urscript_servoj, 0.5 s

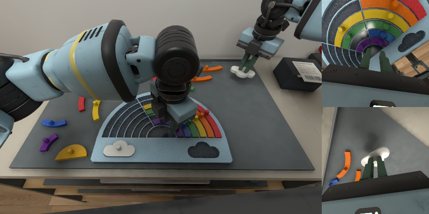R joints 133 44 -109 74 -78 84 -101, 609 -350 79, 1 0 -100, -78 -62 -1, 11. L joints 114 6 -81 102 87 -99 34, 403 -50 75, 0 -1 -100, -88 -48 0, 24. Torso joints 386. Base. Head -5 53. Camera 196 -7 421, 60 -5 -79, -9 -100 0
servoj([2.3160, 0.7714, -1.9012, 1.2850, -1.3623, 1.4635, -1.7675]) # right
rq_move(229) # right
servoj([1.9871, 0.1050, -1.4139, 1.7808, 1.5214, -1.7233, 0.5938]) # left
rq_move(199) # left
set_torso([0.386])
set_base([0.000, 0.000, 0.0000])
set_head([-0.0856, 0.9186])

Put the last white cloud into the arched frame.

servoj([2.4074, 0.8655, -1.9374, 1.7240, -1.3695, 1.4350, -0.6447]) # right
rq_move(255) # right
servoj([1.9776, 0.3488, -1.4001, 2.0237, 1.5519, -1.7275, 0.8210]) # left
set_base([0.000, 0.000, 0.0006])
